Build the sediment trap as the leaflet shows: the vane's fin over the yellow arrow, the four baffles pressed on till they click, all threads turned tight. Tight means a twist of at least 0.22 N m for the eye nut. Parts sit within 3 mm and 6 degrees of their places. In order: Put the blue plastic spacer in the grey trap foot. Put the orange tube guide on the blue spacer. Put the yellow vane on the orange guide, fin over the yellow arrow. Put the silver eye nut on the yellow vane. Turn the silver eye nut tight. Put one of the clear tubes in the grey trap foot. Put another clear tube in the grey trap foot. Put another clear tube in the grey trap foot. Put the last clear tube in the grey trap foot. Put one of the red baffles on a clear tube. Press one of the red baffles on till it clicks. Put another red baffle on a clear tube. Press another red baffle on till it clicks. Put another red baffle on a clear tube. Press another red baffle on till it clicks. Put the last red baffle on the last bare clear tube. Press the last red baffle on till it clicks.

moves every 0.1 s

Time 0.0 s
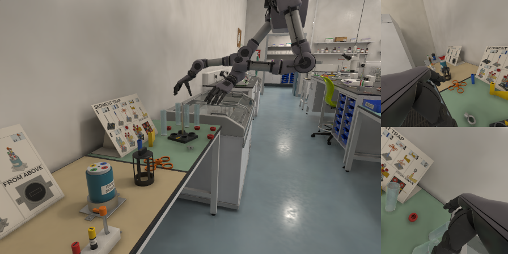C517 R484559642500600500405500531096t515488623i526605624m505606625r484606622l460602603e587493642 L526554545453588504545520587096t515512623i526395624m505394625r484394622l460398603e634505529

hold
Rm500498500
Rm500481499r501490501l500498501
Rm500456485r504458494l505476507
Rm500444462r505437467l511447495
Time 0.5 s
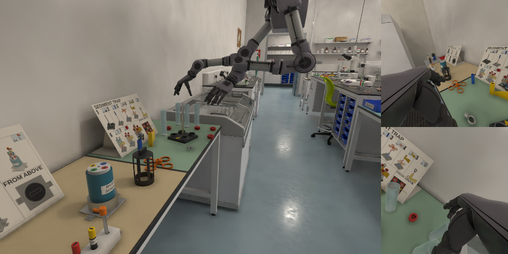C517 R484559642500600500405500531086t515488623i526605624m505573618r486578621l463588609e587493642 L526554545453588503545520587096t515512623i526395624m505394625r484394622l460398603e634505529

Ri500499500m500458456r504448447l512439467
Rm500481468r501476456l507460453
Rr500496478l502489465
Ri500501500m500499494r500499493l499502484
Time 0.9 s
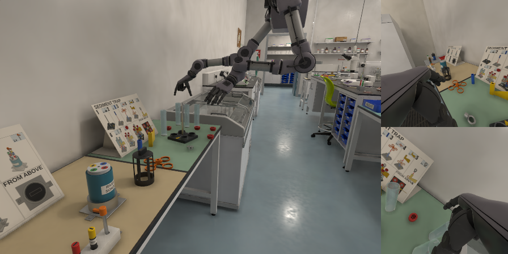C517 R484559642500600500405500531071t515488623i526604625m505543579r489540571l473537564e587493642 L526554545453588503545520587096t515512623i526395624m505394625r484394622l460398603e634505529

Rm500500495r500500495l500501494
R501499500 L504500497499500500500
R501498500 L511501493498501499500
L512501492
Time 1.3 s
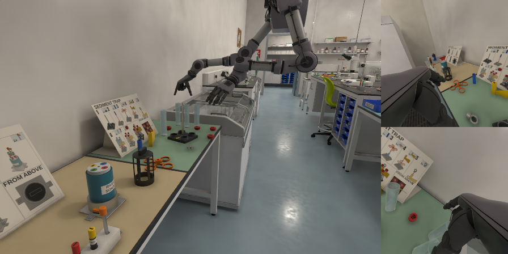C517 R484559642500600500405500531072t515488623i526605625m505543574r489540566l473537560e588494641 L529555543454589502545521586096t515512623i526395624m505394625r484394622l460398603e636504528

hold
hold
hold
hold
hold
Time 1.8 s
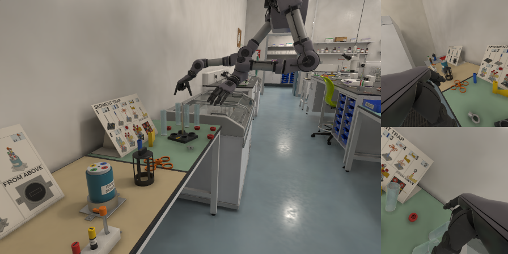C517 R484559642500600500405500531072t515488623i526605625m505543574r489540566l473537560e588494641 L529555543454589502546521586096t515512623i526395624m505394625r484394622l460398603e637503526

R500500503500501501500
R499501506501503502500
R499503511502505504500
R498503515503506506500
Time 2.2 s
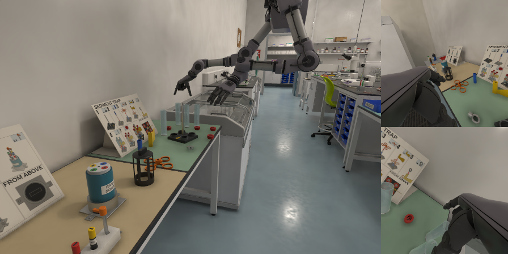C517 R483559645496600502407495536072t515488623i526605625m505543574r489540566l473537560e589494642 L529555543454589502546521586096t515512623i526395624m505394625r484394622l460398603e637503526

R498503520503507508500
R497502523504509510500
R497501526504510512500
R498501528504509514500
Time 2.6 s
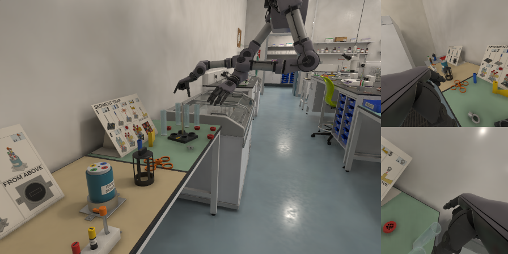C517 R482560655482598508414480547072t515488623i526605625m505543574r489540566l473537560e592496643 L529555543454589502546521586096t515512623i526395624m505394625r484394622l460398603e637503526

R498499530504508516500
R499498529504507518500
R500495528503506520500
R503494526502503520500
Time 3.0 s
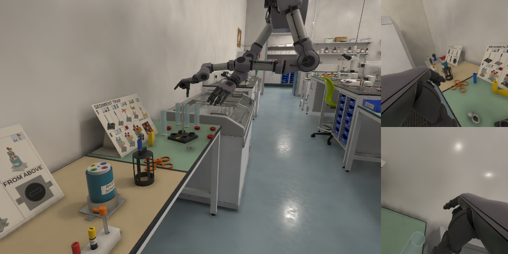C517 R481558668458589515427457553072t515488623i526605625m505543574r489540566l473537560e597500645 L529555543454589502546521586096t515512623i526395624m505394625r484394622l460398603e637503526

R505493523501500520500
R506493518500497520500
R506489514499495520500
R505485510497493518500
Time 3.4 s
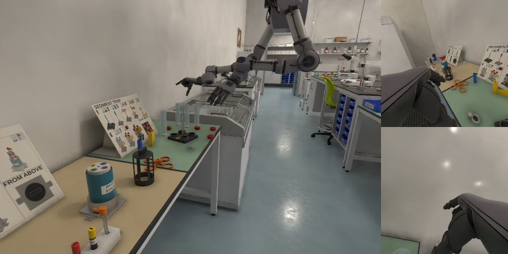C517 R482554674434574512439438550072t515488623i526605625m505543574r489540566l473537560e604504648 L529555543454589502546521586096t515512623i526395624m505394625r484394622l460398603e637503526

R505482507495491516500
R506482505494489514500e513505505 L500500500
R508484503493487511500e513505504
R510487500492486507500e512504504
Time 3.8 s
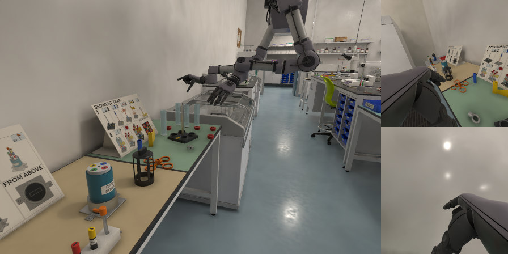C517 R484547675421561493443432546072t515488623i526605625m505543574r489540566l473537560e610506650 L529555543454589502546521586096t515512623i526395624m505394625r484394622l460398603e637503526

R513491499491486503500
R516496500490487499500
R519500500489488494500
R522503502489489490500
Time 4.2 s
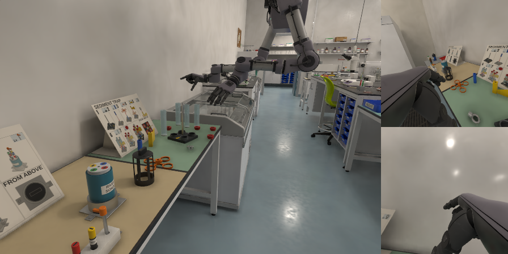C517 R491545674427562470432441543072t515488623i526605625m505543574r489540566l473537560e615508652 L529555543454589502546521586096t515512623i526395624m505394625r484394622l460398603e637503526

R524506506489492487500
R525509510489495484500
R526510513489499482500
R527510516490503481500
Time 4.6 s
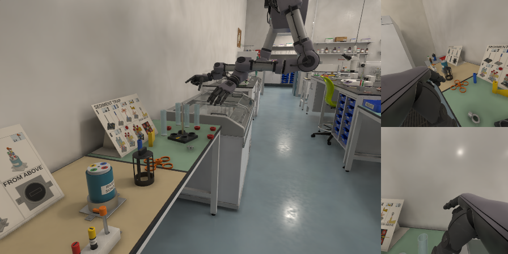C517 R503549678445571456418466546072t515488623i526605625m505543574r489540566l473537560e621509655 L529555543454589502546521586096t515512623i526395624m505394625r484394622l460398603e637503526

R528509519491507480500
R530508523492510479500
R529505526494513480500
R529503528496517482500
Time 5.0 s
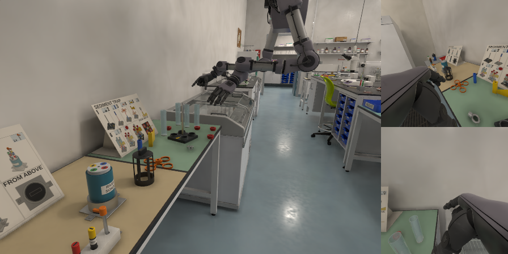C517 R516553688460580455421495561072t515488623i526605625m505543574r489540566l473537560e626510657 L529555543454589502546521586096t515512623i526395624m505394625r484394622l460398603e637503526

R528501529497519484500
R528499530498521485500
R526496530499522487500
R526493530501523490500
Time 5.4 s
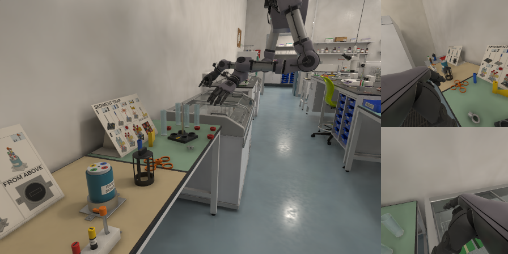C517 R528552701464586465444511582072t515488623i526605625m505543574r489540566l473537560e631510659 L529555543454589502546521586096t515512623i526395624m505394625r484394622l460398603e637503526

R524491528502522492500
R522491525502521494500
R520489524503520496500
R519489521503519497500
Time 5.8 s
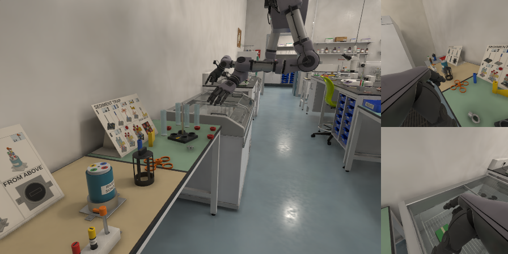C517 R537548712462590479472511595072t515488623i526605625m505543574r489540566l473537560e634510660 L529555543454589502546521586096t515512623i526395624m505394625r484394622l460398603e637503526

R516490518503516498500
R514490515503514499500
R511492512503511500500
R508493509503509500500
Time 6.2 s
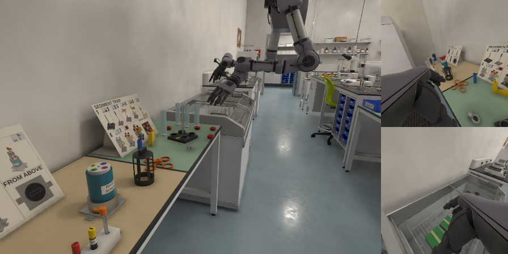C517 R543544719460591490491507599072t515488623i526605625m505543574r489540566l473537560e636510661 L529555543454589502546521586096t515512623i526395624m505394625r484394622l460398603e637503526

R506495506502506500500
R503497503501503500500
hold
hold
hold
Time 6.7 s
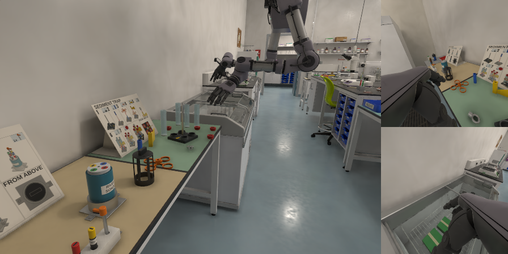C517 R544543720460591493495505600072t515488623i526605625m505543574r489540566l473537560e637510661 L529555543454589502546521586096t515512623i526395624m505394625r484394622l460398603e637503526

B500502500
R500500500 B501506501
B502512502
B504518504
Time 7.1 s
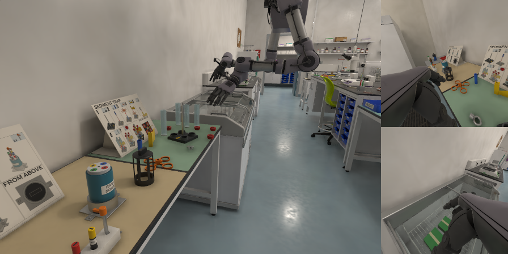C517 R542543717460591493494505600072t515488623i526605625m505543574r489540566l473537560e636510659 L528555540454589502545521587096t515512623i526395624m505394625r484394622l460398603e636503524

B505525505
R499500499500501500500 B506531506
B506537507
B507542508
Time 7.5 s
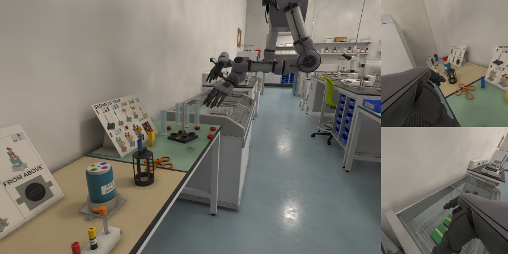C517 R533543703460591492493505600072t515488623i526605625m505543574r489540566l473537560e628510648 L523555526454589501543522587096t515512623i526395624m505394625r484394622l460398603e631503513

B508547509
B510552510
B510555511
B511560511
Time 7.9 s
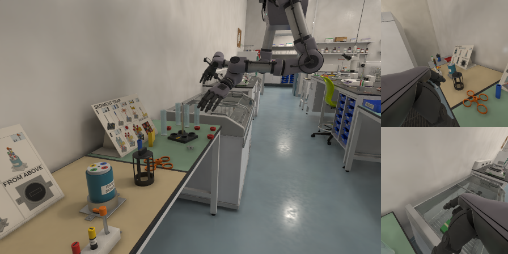C517 R519543681460591491490505599072t515488623i526605625m505543574r489540566l473537560e616510629 L514555503454589500541522589096t515512623i526395624m505394625r484394622l460398603e623503495

B511564512
B512568513
B512570514
B513573514
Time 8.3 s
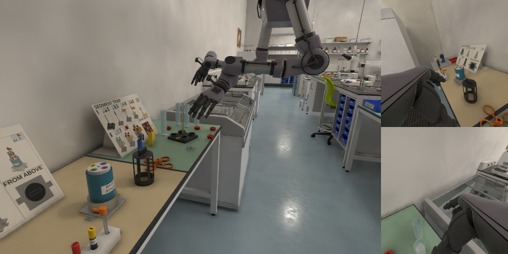C517 R502543650461591489487506599072t515488623i526605625m505543574r489540566l473537560e602510603 L504554473454589498538522590096t515512623i526395624m505394625r484394622l460398603e613503469

B513573514
B513576514
B513575514
L501501501500500499500 B513576515
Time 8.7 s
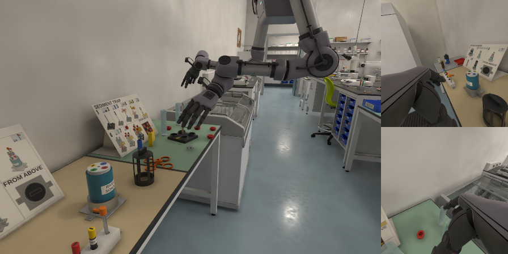C517 R486543617461591488483505598072t515488623i526605625m505543574r489540566l473537560e587510574 L495555440454589496534521592096t515512623i526395624m505394625r484394622l460398603e604503441

B514576515
B513575514
B513572514
B512572514
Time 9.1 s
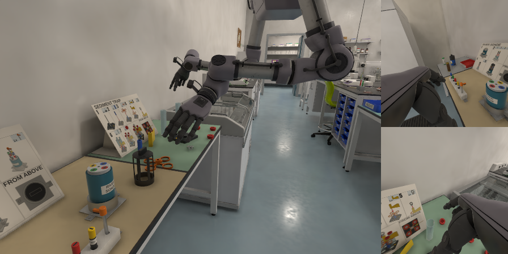C517 R470543583462591486478505597072t515488623i526605625m505543574r489540566l473537560e573510544 L486555406455589494530521593096t515512623i526395624m505394625r484394622l460398603e595503412

B512568513
B511565512
R501500502 L501500502 B511563512
B511559511
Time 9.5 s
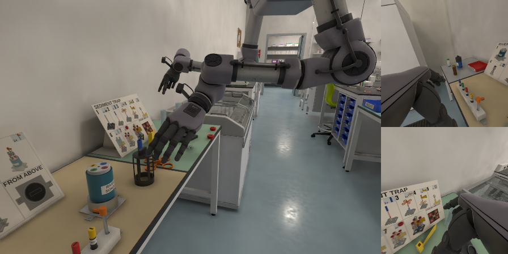C517 R457543553462591485475506597072t515488623i526605625m505543574r489540566l473537560e562510517 L480555377455589492527522594096t515512623i526395624m505394625r484394622l460398603e589503386

B510554510
B509549510
B508545509
B507539507
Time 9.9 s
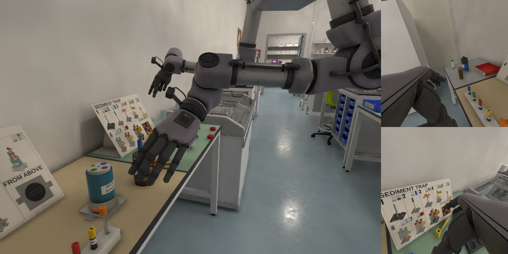C517 R449543530463591484472506596072t515488623i526605625m505543574r489540566l473537560e554510497 L476555355455589491524521595096t515512623i526395624m505394625r484394622l460398603e585503366

B506533506
B505528506
B504522505
B503516503
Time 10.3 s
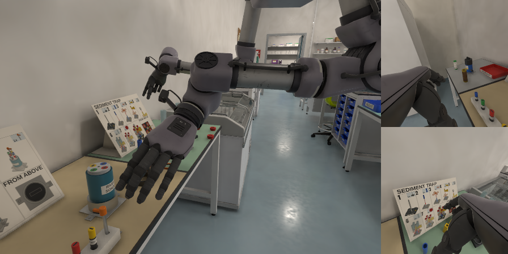C517 R444543518463591483471506596072t515488623i526605625m505543574r489540566l473537560e549510484 L475555343455589491523521595096t515512623i526395624m505394625r484394622l460398603e583503354

B502509501
hold
hold
hold
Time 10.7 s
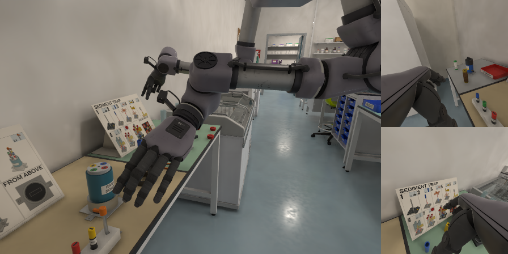C517 R444543517463591483471505596072t515488623i526605625m505543574r489540566l473537560e549510482 L474555342455589491523521595096t515512623i526395624m505394625r484394622l460398603e582503352

hold
hold
R500501500 L500501500
R500505500e500505500 L500505500e500505500
R500511500e500512500 L500511500e500512500
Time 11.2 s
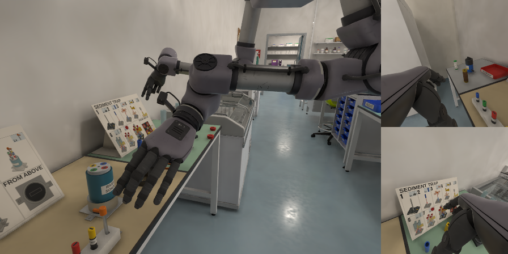C517 R444544517463591483471505596072t515488623i526605625m505543574r489540566l473537560e549511482 L474556342455589491523521595096t515512623i526395624m505394625r484394622l460398603e582504352

R500518500e500519500 L500518500e500519500
R500524500e500522500 L500524500e500522500
R500529500e501523499 L500529500e499523501
R500527500e501522499 L500527500e499522501
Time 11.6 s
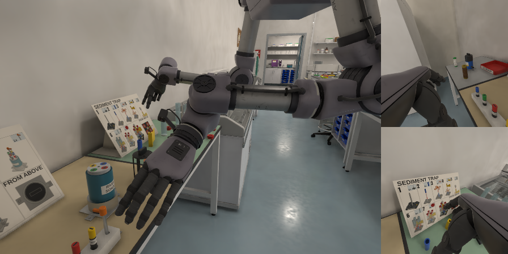C517 R444555517463591483471506596072t515488623i526605625m505543574r489540566l473537560e549519482 L474567342455589491523521595096t515512623i526395624m505394625r484394622l460398603e582513352

R500522500e500521500 L500522500e500521500
R500521500e500522500 L500521500e500522500
R500521500e500522500 L500520500e500522500
R500521500e500522500 L500520500e500521500
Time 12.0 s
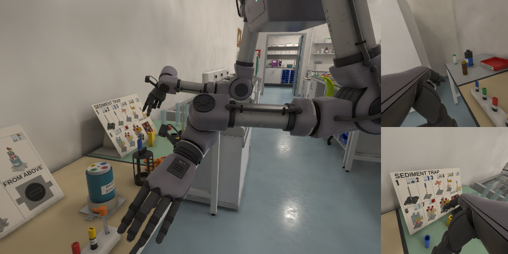C517 R444564517463591483471505596072t515488623i526605625m505543574r489540566l473537560e549528482 L474575342455589491523521595096t515512623i526395624m505394625r484394622l460398603e582521352

R500521500e500521500 L500521500e500521500
R500521500e500521500 L500522500e500521500
R500520500e500521500 L500520500e500521500
R500520500e500521500 L500520500e500521500
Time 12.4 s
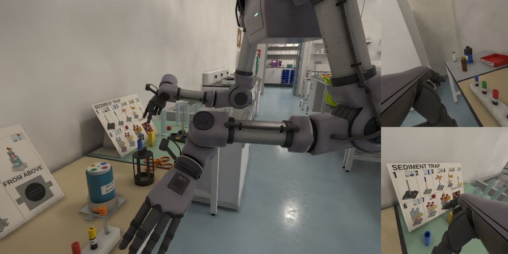C517 R444573517463591483471505596072t515488623i526605625m505543574r489540566l473537560e549537482 L474584342455589491523521595096t515512623i526395624m505394625r484394622l460398603e582530352

R500518500e500522500 L500518500e501521499
R500512500e499519501 L500513500e501519499
R500506500
hold
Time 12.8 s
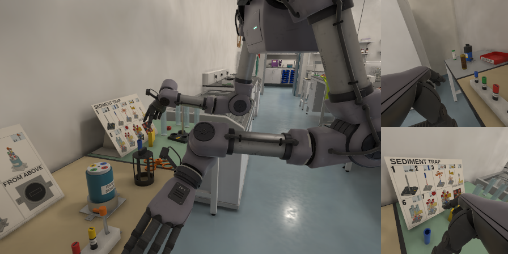C517 R444577517463591483471505596072t515488623i526605625m505543574r489540566l473537560e549545482 L474588342455589491523521595096t515512623i526395624m505394625r484394622l460398603e582538352

hold
hold
hold
R498503500t500502501i500498501
R497506500t500505501i499495501
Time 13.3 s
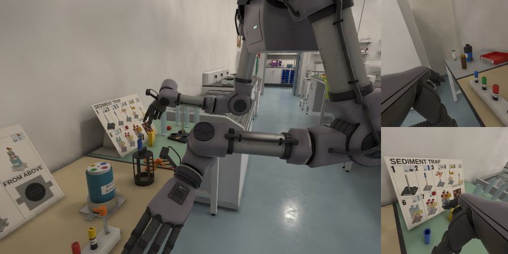C517 R444577517463591483471505596071t515488623i526605625m505543574r489540566l473537560e548544482 L474589342455589491523521595096t515512623i526395624m505394625r484394622l460398603e582537352

R496508500t500508501i499492501
R497508500t500510501i499490500
R496507500t500512501i499490500
R496508501i499490496
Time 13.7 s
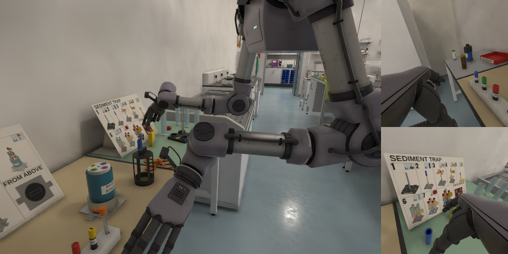C517 R442580517463591483471506595054t515499626i525593626m505543574r489540566l473537560e547544482 L474589342455589491523521595096t515512623i526395624m505394625r484394622l460398603e582537352

R496510501i499490491
R497512501t500501496i500490487
R497513501t500505492i499491488
R496513501499499500500t500508488i500496493
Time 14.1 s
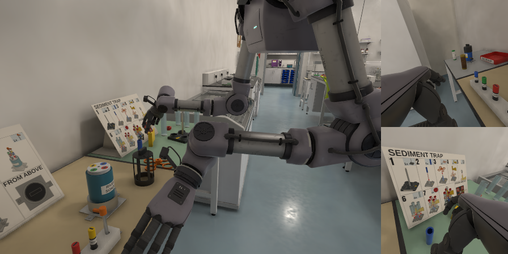C517 R441585517463591483471506595040t515506622i524579613m505543574r489540566l473537560e546544481 L474589342455589491523521595096t515512623i526395624m505394625r484394622l460398603e582537352

R496512501t500510486i500497497
R496512502t500508494
R497512501t500509502i499490497m500500498r500500498l500500498
R497509499t500500498i500499500m500500501r500501500l500500499
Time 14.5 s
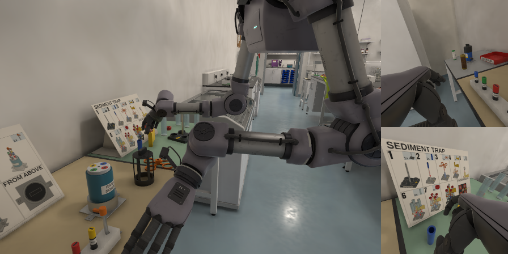C517 R439590518463591482470507595027t515517612i523574609m505544574r489540566l473537560e544544482 L474589342455589491523521595096t515512623i526395624m505394625r484394622l460398603e582537352

R497508499501500500500t500499499i500499500m500500501
R497508499t501506495i500496499m500500499r500500499l500501499
R497507499t500500497i500502500m500501500r500499500l500500501
R498506499m500500501
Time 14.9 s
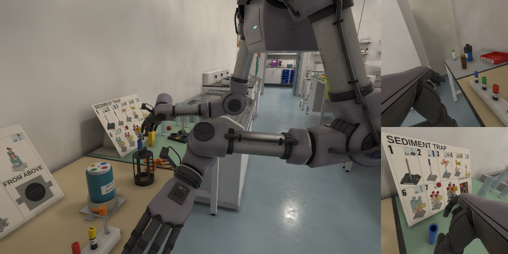C517 R438593517463591483470506595021t516521609i523570608m505544573r489540565l473538558e542544481 L474589342455589491523521595096t515512623i526395624m505394625r484394622l460398603e582537352

R499504500m500500501r500500501
hold
R500501500
hold
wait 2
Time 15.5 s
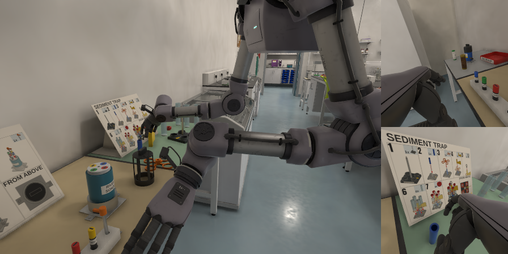C517 R437595517463591483470506595027t516517608i523575609m505544574r489540566l473537560e542544481 L474589342455589491523521595096t515512623i526395624m505394625r484394622l460398603e582537352

R497508498
R493516496500499500500t500503500i500499500
R491522494t500506500i500495500
R491522495
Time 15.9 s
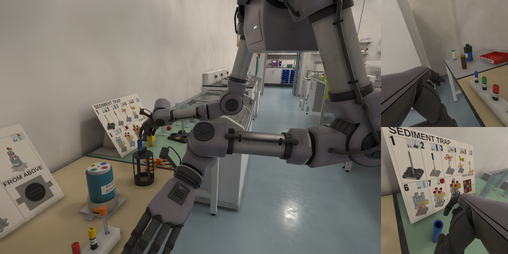C517 R435600516463591483469506595024t516520608i523573609m505544574r489540566l473537560e539543479 L474589341455589491523521595096t515512623i526395624m505394625r484394622l460398603e582537352

R494518496i500495500
R496511498t500502500i500495500
R498505499i500495500
R499502500t500502500i500495500
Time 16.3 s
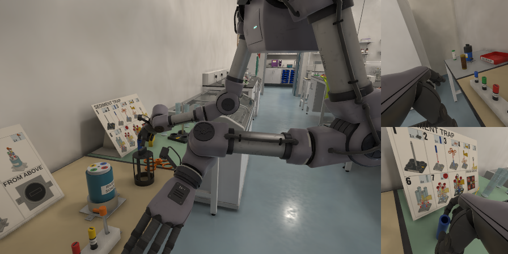C517 R433606515463591483469506595016t516524608i523567609m505544574r489540566l473537560e536543478 L474589342455589491523521595096t515512623i526395624m505394625r484394622l460398603e582537352

Rt500502500i500495500
Rt500503500i500495500
Rt500503500i500495500
Rt500504500i500498500
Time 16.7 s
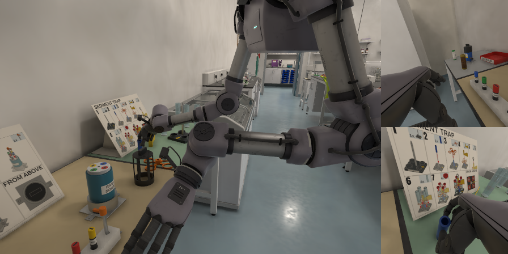C517 R433606515463591483469506595011t516526608i522562610m505544574r489540566l473537560e536543478 L474589342455589491523521595096t515512623i526395624m505394625r484394622l460398603e582537352

Rt500501499i500498499l500500499
Rt501504498i500495497m500500497r500500497l500500498
Rt501507497i500492495l500500497
Ri500493497m500500497r500500497
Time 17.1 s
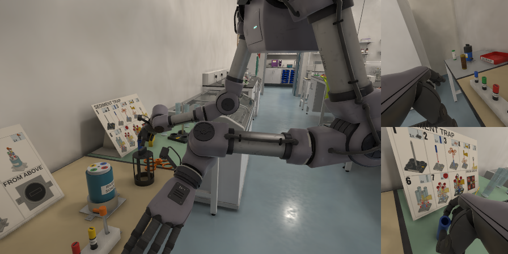C517 R433606515463591483469506595010t516527608i522561609m505544572r489540564l473537558e536543478 L474589342455589491523521595096t515512623i526395624m505394625r484394622l460398603e582537352

Rt500508498i499492497m500500497r500500497l500500497
Rt501508498m500500497r500500497
Ri499491496m500500497r500500497l500500498
R500498500m500500497r500500497l500501498
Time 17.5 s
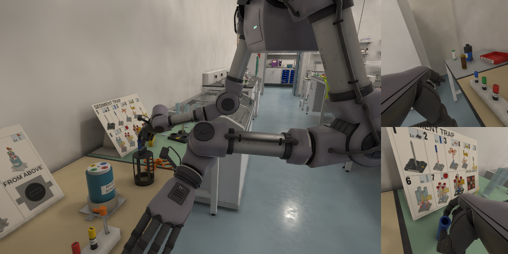C517 R433606515463591483469506595009t515528608i522561610m505544569r489540560l473537555e536543478 L474589342455589491523521595096t515512623i526395624m505394625r484394622l460398603e582537352

R500491501
R499482502500501500500m500500497r500501497l500501498
R495473508500503500500
R491467513499504500500m500500497l500501498
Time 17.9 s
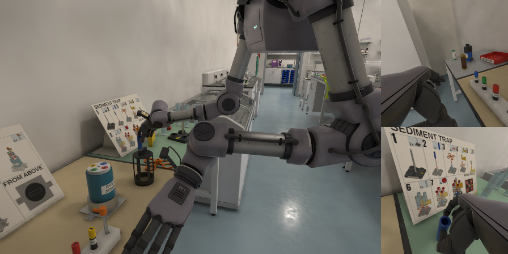C517 R433599516463591483471506596009t515528608i522560610m505544565r488541557l473538553e536543479 L474589341455589491523521595096t515512623i526395624m505394625r484394622l460398603e582537352

R488461517499504500500m500501498r500501499
R488460517499504499500
R490467515500503499500
R491474513
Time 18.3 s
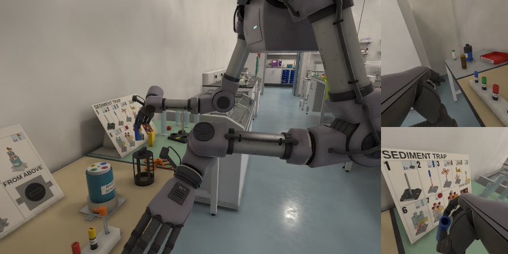C517 R428584523462591484476507597010t515528608i522560610m505545563r488542556l472539551e531541484 L474589342455589491523521595096t515512623i526395624m505394625r484394622l460398603e582537352

R495486508500501500500
hold
hold
hold
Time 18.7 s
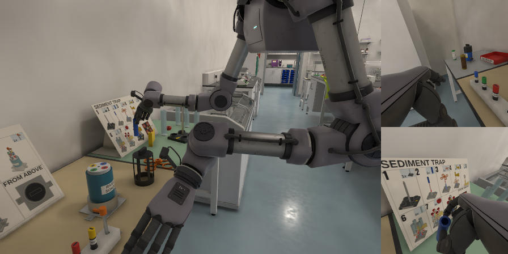C517 R427580525462591485477507597010t515528608i522560610m505545563r488542556l472539551e530540486 L474589341455589491523521595096t515512623i526395624m505394625r484394622l460398603e582537352

B499499499
B492496489
R501500500 B478490472
B463484454
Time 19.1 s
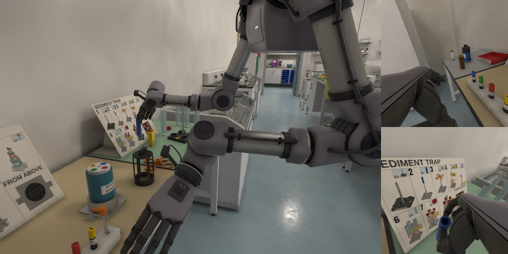C517 R433580530461591486480507598010t515528608i522560610m505545563r488542556l472539551e536540488 L474588345455589492526522594096t515512623i526395624m505394625r484394622l460398603e583537353

B452480442
B450479439
B454481443
B464485454
